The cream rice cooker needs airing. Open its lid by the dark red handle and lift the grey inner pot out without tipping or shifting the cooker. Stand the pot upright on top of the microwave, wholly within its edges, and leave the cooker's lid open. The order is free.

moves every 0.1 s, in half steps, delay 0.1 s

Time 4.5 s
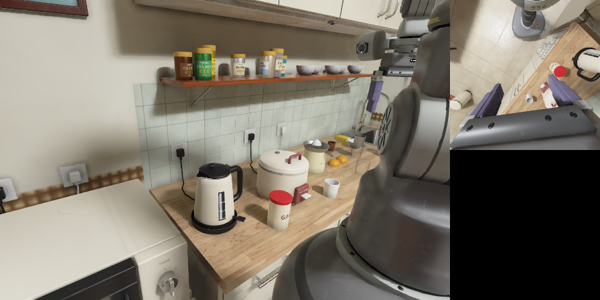C522 R604530391500600500401500515094e571430326

hold
R499502502500498500500
R496504507502494499497
R493510519503484497500
R490516532505474494497
R486524544507466494500
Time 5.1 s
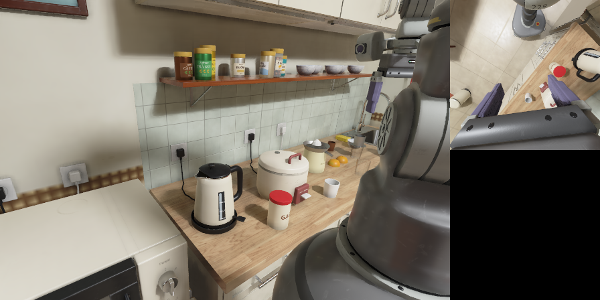C522 R604531393500600501401500512091e571430326

R483528551509460493497
R482530555510458491500
R481528556510456491496
R481528556510456491500
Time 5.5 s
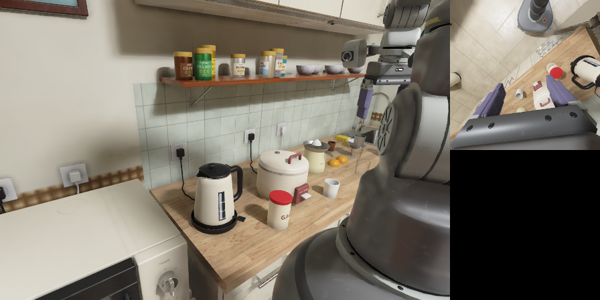C522 R601535401504600505401505490085e572431332

R481528556510456493500
R481530556510456493500
R479530558510456491494
R479530558510456491500
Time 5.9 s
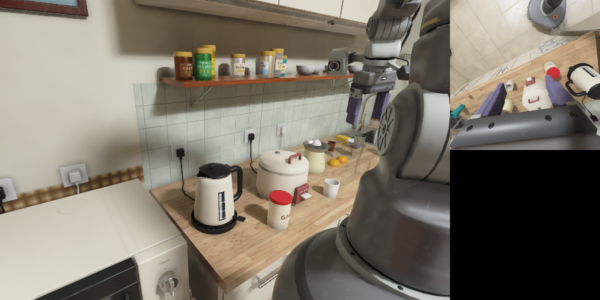C522 R598540410507599512407511464081e573432338

R479530558508456491497
R481532556507456490500
R481532556507456490497
R479534556507456488500
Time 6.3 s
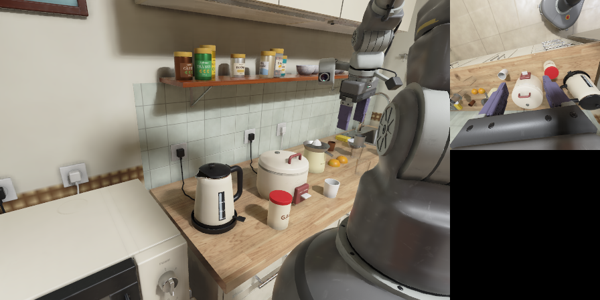C522 R594546420508598519421518442072e575435345

R479534556504456486497
R481536556504456484500
R481538556504456484497
R481540556501458483500
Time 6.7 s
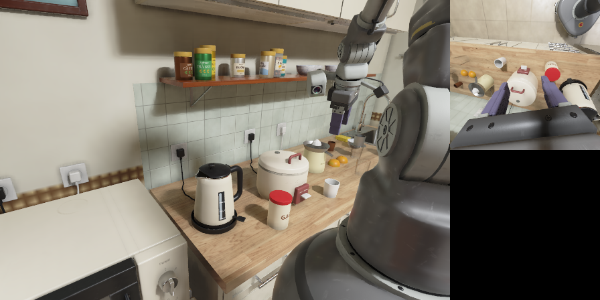C522 R591552430510597524440525424066e576439354

R481540556501458481496
R481540556500460479500
R481542556500460479497
R481542556500460479500
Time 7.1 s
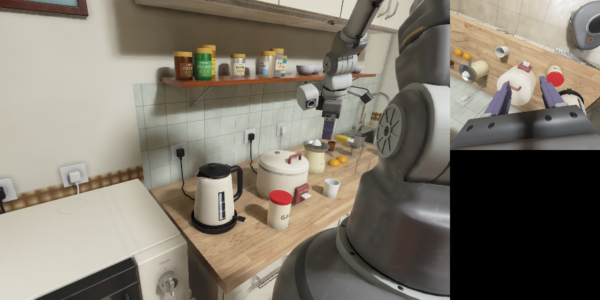C522 R587559440514595527465531412059e575444363

R482542555500460477497
R482542555500460477500
R481542556499460475497
R481542556497462476500
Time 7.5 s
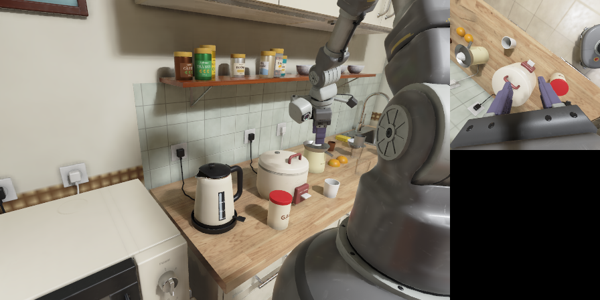C522 R584566449519593531491533406053e570451373

R481542556497462476497
R483542557500460477500
R483542557500460477496
R483542557500460477500
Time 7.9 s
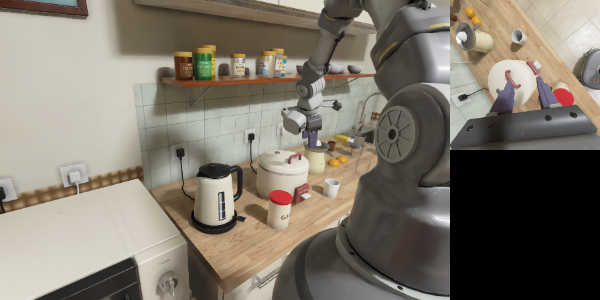C522 R581574459525591534518531406047e565459381

R481542556499462475500
R480540554500462477500
R481538551500464477497
R487530543499470482500
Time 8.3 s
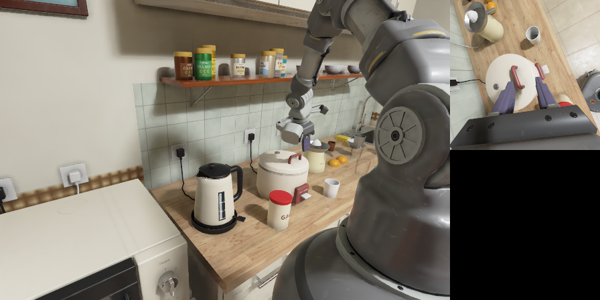C522 R577582469528587540543526413043e559468388

R490522532501478487500
R497512518500488492500
R498504507
hold
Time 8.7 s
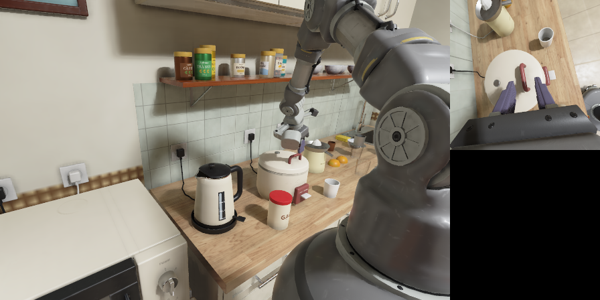C522 R575586475529585544558521421040e556474392

R500498500
hold
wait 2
R501506502500500500497
R500516506500500500494
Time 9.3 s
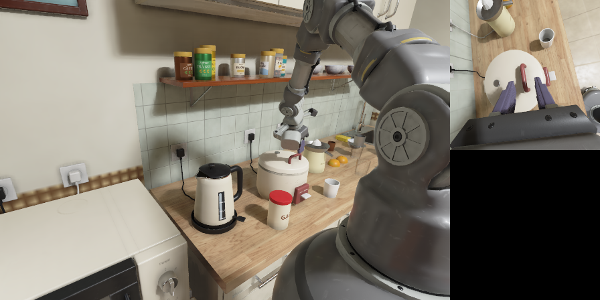C522 R575586475530585544558520421040e556474392

R501530512
R503540518
R506546521
R510546522
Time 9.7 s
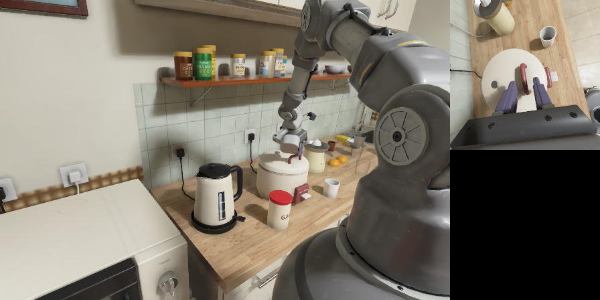C522 R576592478530585544558520421034e556478394

R511538518
R510528514
hold
hold
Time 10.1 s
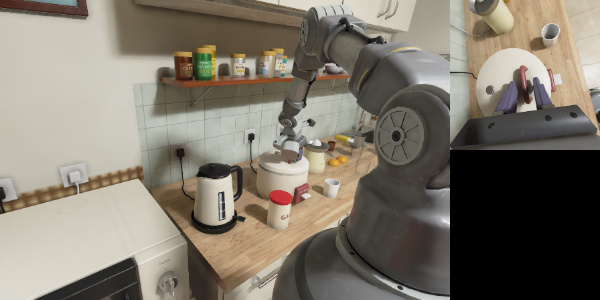C522 R577598481530585543558520421034e557485398

hold
R499500498500500500494
hold
hold
R500498500
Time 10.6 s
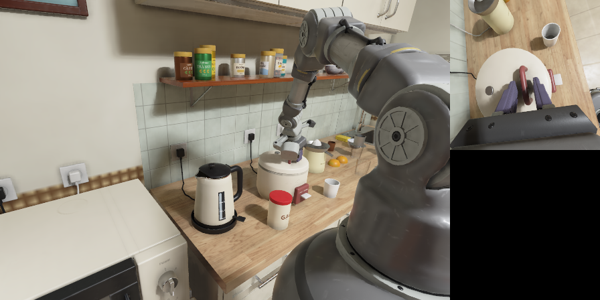C522 R577598481530585544558520421029e557486398

R500498500502500499494
hold
R500500500500500500494
hold
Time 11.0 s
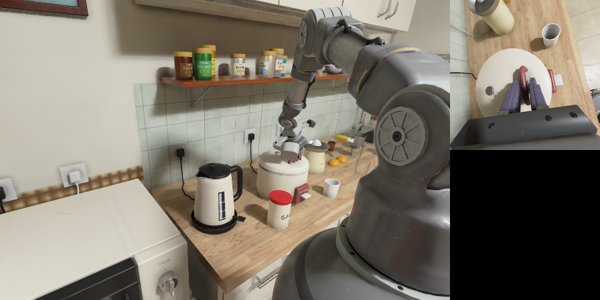C522 R577598481530585544558521421016e556486398

R500500500501500502494
hold
R499498498500500500496
hold
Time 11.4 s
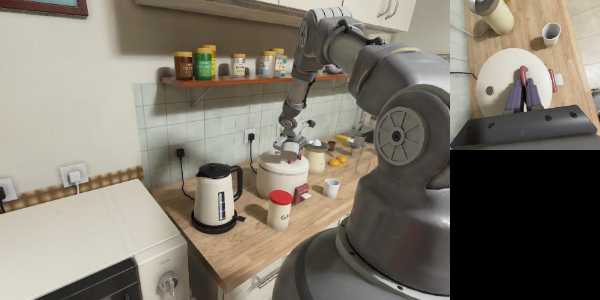C522 R577598481530585544558521421012e557486398

hold
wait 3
R498492501
R497482503502498501500
R493464510
